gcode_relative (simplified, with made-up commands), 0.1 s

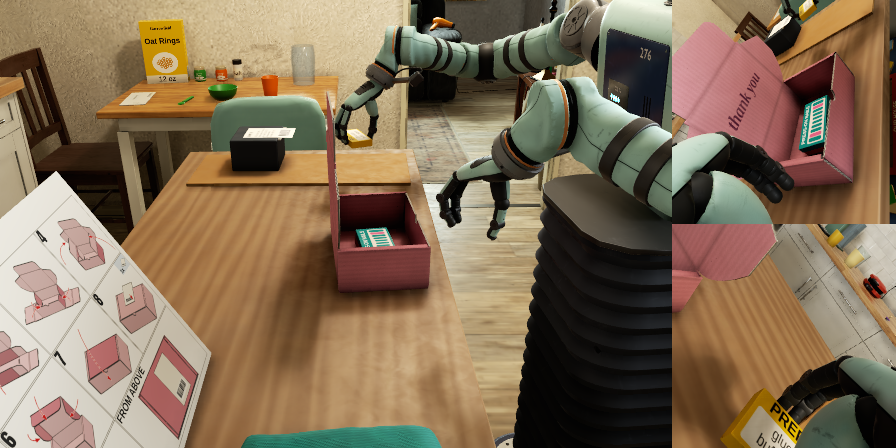R 495 -298 982, 0 -1 -100, 96 29 0, 41, tips 13 15 104, 18 68 105, 4 69 105. L 387 199 1009, 4 -4 -100, -68 74 -5, 44, tips 13 -11 104, 18 -68 105, 3 -68 105. Base. Camera 608 932 1363, -5 -90 -42, -100 6 -2

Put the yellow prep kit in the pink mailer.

T1 G91 G1 X-8.8 Y20.8 Z2.8 A-0.2 B-0.1 C-0.8 S25.8
T2 G91 G1 X0.0 Y0.0 Z0.0 A0.0 B0.0 C0.0 S44.2
